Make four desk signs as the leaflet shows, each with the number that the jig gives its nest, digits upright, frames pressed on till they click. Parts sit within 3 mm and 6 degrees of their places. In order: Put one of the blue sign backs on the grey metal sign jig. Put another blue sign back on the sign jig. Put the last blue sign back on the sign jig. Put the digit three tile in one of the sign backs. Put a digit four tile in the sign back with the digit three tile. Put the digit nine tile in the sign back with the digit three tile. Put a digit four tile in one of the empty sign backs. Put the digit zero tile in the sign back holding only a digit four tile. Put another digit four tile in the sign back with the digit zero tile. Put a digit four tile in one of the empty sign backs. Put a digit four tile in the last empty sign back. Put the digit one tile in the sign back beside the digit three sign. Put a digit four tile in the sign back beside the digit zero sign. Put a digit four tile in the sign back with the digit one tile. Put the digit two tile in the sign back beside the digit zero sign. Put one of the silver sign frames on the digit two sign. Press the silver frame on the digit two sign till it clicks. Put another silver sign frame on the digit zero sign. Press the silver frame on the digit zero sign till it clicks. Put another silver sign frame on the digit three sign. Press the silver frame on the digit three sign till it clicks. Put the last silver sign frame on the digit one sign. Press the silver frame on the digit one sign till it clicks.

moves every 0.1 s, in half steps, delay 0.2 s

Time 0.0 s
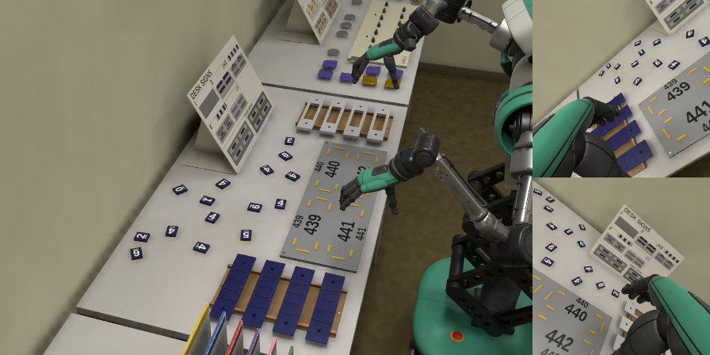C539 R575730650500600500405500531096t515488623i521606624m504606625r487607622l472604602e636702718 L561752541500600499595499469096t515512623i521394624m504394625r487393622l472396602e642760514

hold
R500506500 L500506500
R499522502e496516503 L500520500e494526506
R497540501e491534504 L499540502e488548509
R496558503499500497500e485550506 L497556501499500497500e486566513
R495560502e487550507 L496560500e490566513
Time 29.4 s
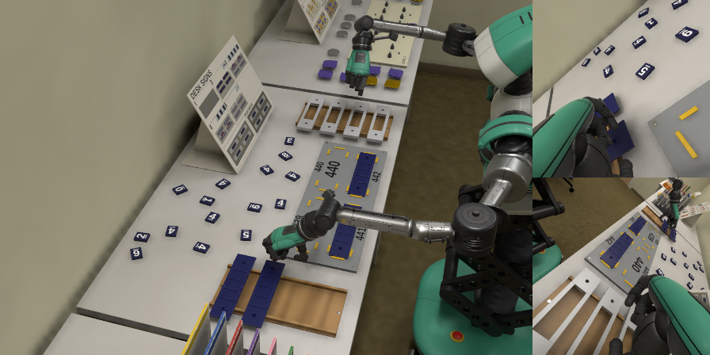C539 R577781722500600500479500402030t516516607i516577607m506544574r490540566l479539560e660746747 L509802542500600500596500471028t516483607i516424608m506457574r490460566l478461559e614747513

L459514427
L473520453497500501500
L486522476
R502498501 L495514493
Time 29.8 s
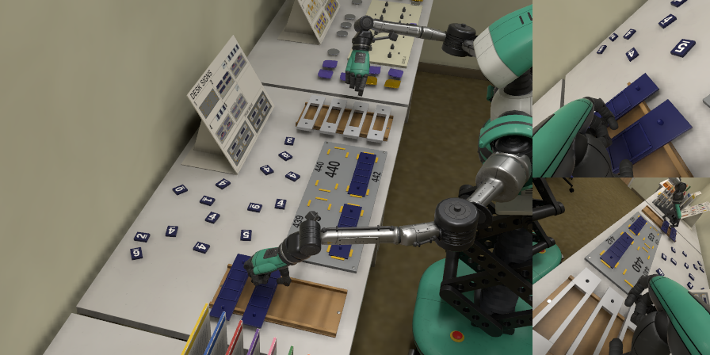C539 R577781722500600500479500402030t516516607i516577607m506544574r490540566l479539560e660746747 L499804525500600500596500471028t516483607i516424608m506457574r490460566l478461559e605748519

L499506497
hold
hold
L500498500
L500500500
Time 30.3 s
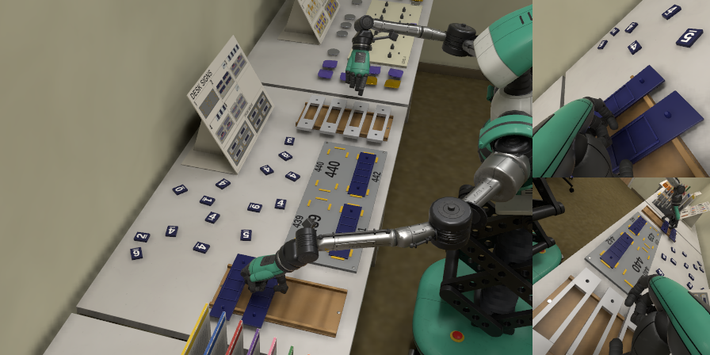C539 R577781723500600500479500402030t516516607i516577607m506544574r490540566l479539560e660746747 L498806523500600499596500471028t516483607i516424608m506457574r490460566l478461559e603750522

L501506503
L501510503
L502512501
L500508500
hold
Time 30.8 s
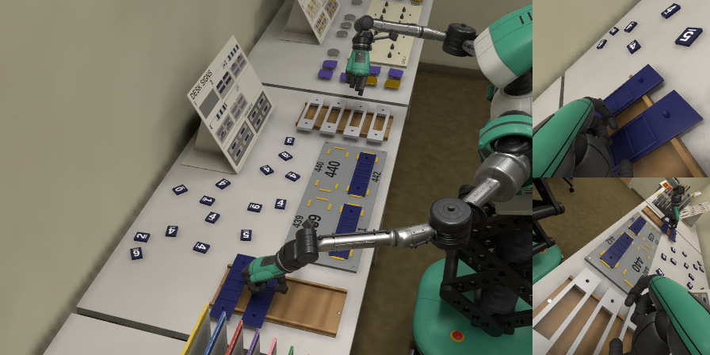C539 R577781723500600500479500402030t516516607i516577607m506544574r490540566l479539560e660746747 L498807523500600499596500471028t516483607i516424608m506457574r490460566l478461559e603750522

L500502500
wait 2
Lt500497500i500503500
Lt501494500i501505500
hold
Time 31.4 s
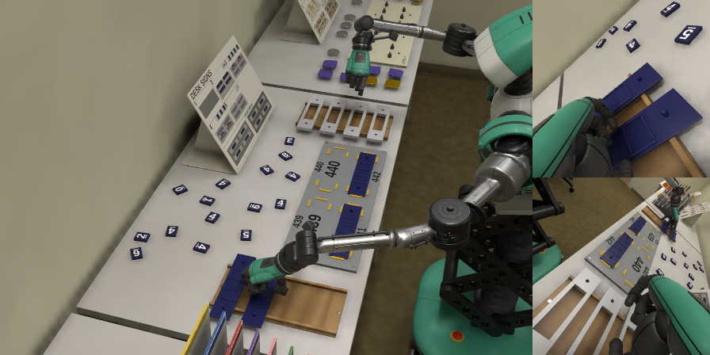C539 R577781723500600500479500402030t516516607i516577607m506544574r490540566l479539560e660746747 L498809523500600499596500471027t516482607i516424607m506457574r490460566l478461559e603751522

Lt500499500i500501500
Lt500497499i500504499m500500498r500500498l501500499
Lm500500497r500500497l501500498
L500498500m500500497l501500498
L500488500m500500497r500500497l500500498
L501476503t500496499
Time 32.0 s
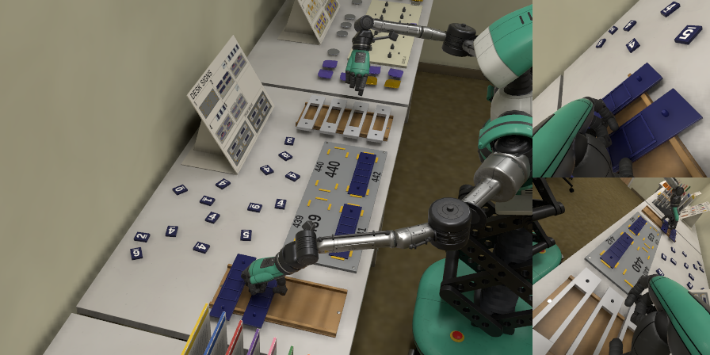C539 R577781723500600500479500402030t516516607i516577607m506544574r490540566l479539560e660746747 L498809523500600499596500471025t516481607i516426607m506457572r490460564l479461558e603751522

L507462516t501495499i501505499r500499498l500499499
L517456535
L530462560t500494498i501506498m500500498r500499498l500499498
L541474582t500493498i501507498
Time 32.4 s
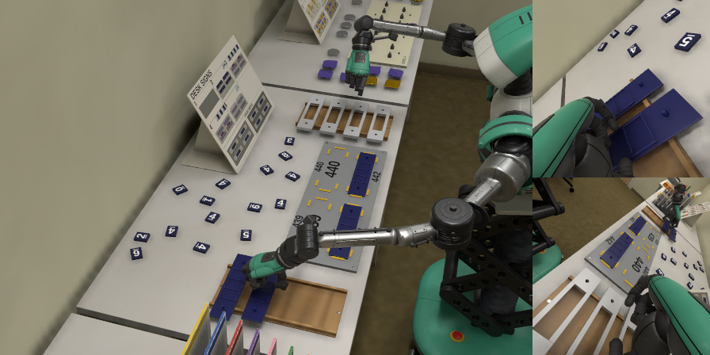C539 R577781722500600500479500402030t516516607i516577607m506544574r490540566l479539560e660746747 L499804525500600499596500471025t516481607i516426608m506457569r490459562l479460556e604749521

L550486603
L557490616t500492498i501508497m500499498r500499498l500500499
L562496624t500491498i501509497m500499498l500500498
L563498625
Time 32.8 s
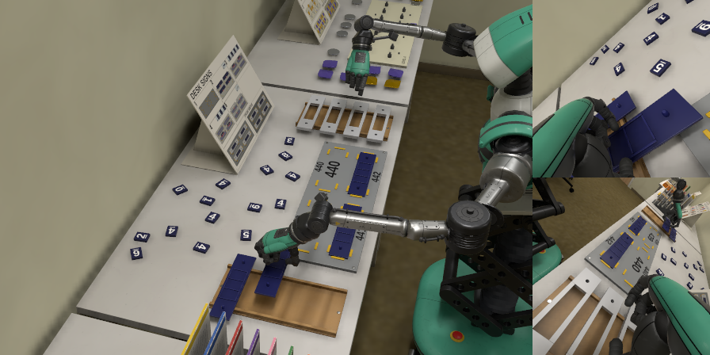C539 R577781723500600500479500402030t516516607i516577607m506544574r490540566l479539560e660746747 L507799542500600498596500471025t516481607i517426608m506456568r490459560l478459554e611747515

L562500626t501489497i502510496m500500498r500500498l501499499e504494497
L560500623
L554504613
L550512599i501511496m500499498r500499499l500500499
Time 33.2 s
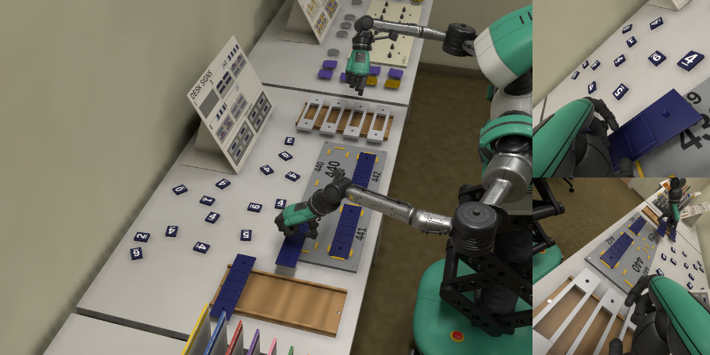C539 R577781723500600500479500402030t516516607i516577607m506544574r490540566l479539560e660746747 L520799566499600498596500472025t516481607i517426608m506456565r490458558l478459552e614746513

L540518580
L532522561
L520526538
L510526519
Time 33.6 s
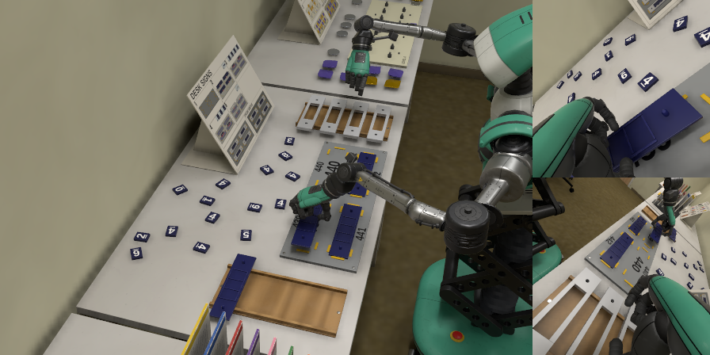C539 R577781723500600500479500402030t516516607i516577607m506544574r490540566l479539560e660746747 L530803586499600498596500472026t517481607i516426608m506455563r490457557l478459551e609747516

L504516505
hold
L501500498
hold
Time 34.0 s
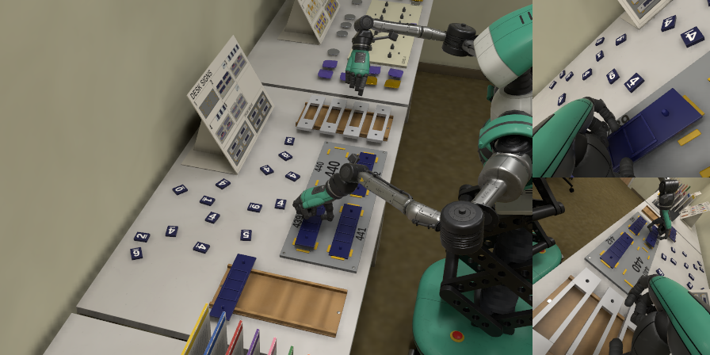C539 R577781723500600500479500402030t516516607i516577607m506544574r490540566l479539560e660746747 L531806588500600498596500472026t517481607i516426608m506455563r490457556l478459551e608749517

hold
L500504500500502500500
L498510499
L500512500500502500500
L500510500
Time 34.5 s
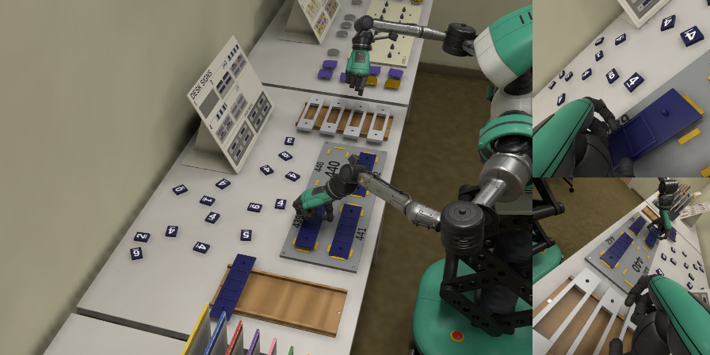C539 R577781723500600500479500402030t516516607i516577607m506544574r490540566l479539560e660746747 L531807588500600498596500471026t517481607i516426608m506455563r490457556l478459551e609749516

L500510500
L501512498
hold
hold
